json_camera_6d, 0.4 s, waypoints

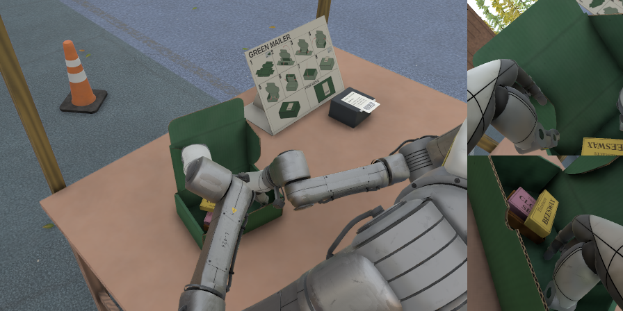R 43 146 1208, 4 64 76, -94 -24 25, 36, tips 13 13 133, 16 84 135, 7 47 79, -11 44 71. L -86 48 1086, -10 47 88, 25 86 -44, 26, tips 14 -23 134, 16 -83 136, 7 -47 80, -11 -44 71. Base. Camera 938, 0 -74 -67
{"right": {"position": [0.043, 0.146, 1.208], "rotation": [-0.348, 0.724, -0.595, -0.937, -0.243, 0.251], "gripper": 0.036, "thumb": [0.013, 0.013, 0.133], "index": [0.016, 0.084, 0.135], "middle": [0.007, 0.047, 0.079], "ring": [-0.011, 0.044, 0.071]}, "left": {"position": [-0.086, 0.048, 1.086], "rotation": [0.963, -0.177, 0.203, 0.251, 0.864, -0.436], "gripper": 0.026, "thumb": [0.014, -0.023, 0.134], "index": [0.016, -0.083, 0.136], "middle": [0.007, -0.047, 0.080], "ring": [-0.011, -0.044, 0.071]}, "base": [0.000, 0.000, 0.000]}

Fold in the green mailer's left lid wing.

{"right": {"position": [0.045, 0.155, 1.216], "rotation": [-0.347, 0.724, -0.596, -0.937, -0.236, 0.259], "gripper": 0.037, "thumb": [0.012, 0.014, 0.134], "index": [0.017, 0.088, 0.135], "middle": [0.007, 0.047, 0.079], "ring": [-0.011, 0.044, 0.071]}, "left": {"position": [-0.053, 0.078, 1.051], "rotation": [0.963, -0.178, 0.201, 0.252, 0.862, -0.441], "gripper": 0.025, "thumb": [0.014, -0.022, 0.134], "index": [0.016, -0.080, 0.136], "middle": [0.007, -0.047, 0.080], "ring": [-0.011, -0.044, 0.071]}, "base": [0.000, 0.000, 0.000]}
